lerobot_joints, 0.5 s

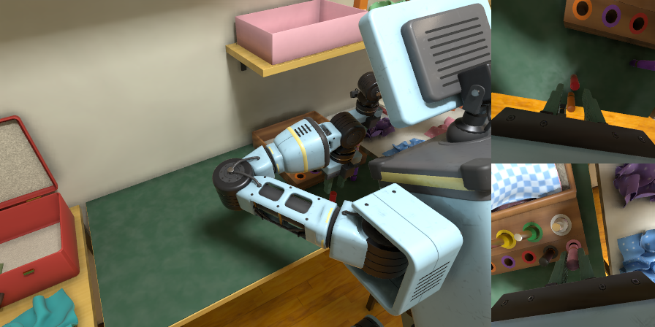R joints 138 30 -101 102 -83 82 -109, 523 -113 104, 9 0 -100, 0 -100 0, 19. L joints 121 35 -77 134 92 -100 98, 367 114 109, 8 -1 -100, -1 -100 1, 36. Torso joints 321. Base. Camera -148 611 762, 72 -31 -63, -44 -89 -7
{"right_j1.pos": 137.6, "right_j2.pos": 29.9, "right_j3.pos": -100.8, "right_j4.pos": 102.0, "right_j5.pos": -83.1, "right_j6.pos": 82.2, "right_j7.pos": -108.8, "right_grip.pos": 17, "left_j1.pos": 120.5, "left_j2.pos": 35.1, "left_j3.pos": -76.7, "left_j4.pos": 133.5, "left_j5.pos": 92.3, "left_j6.pos": -100.1, "left_j7.pos": 97.6, "left_grip.pos": 33, "t1.pos": 320.8, "forward.pos": 0.0, "left.pos": 0.0, "turn_left.pos": 0.0}

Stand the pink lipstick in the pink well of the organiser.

{"right_j1.pos": 137.4, "right_j2.pos": 29.9, "right_j3.pos": -100.9, "right_j4.pos": 102.3, "right_j5.pos": -83.4, "right_j6.pos": 82.0, "right_j7.pos": -108.5, "right_grip.pos": 11, "left_j1.pos": 120.5, "left_j2.pos": 35.1, "left_j3.pos": -76.7, "left_j4.pos": 133.5, "left_j5.pos": 92.3, "left_j6.pos": -100.1, "left_j7.pos": 97.6, "left_grip.pos": 33, "t1.pos": 320.8, "forward.pos": 0.0, "left.pos": -0.1, "turn_left.pos": 0.0}
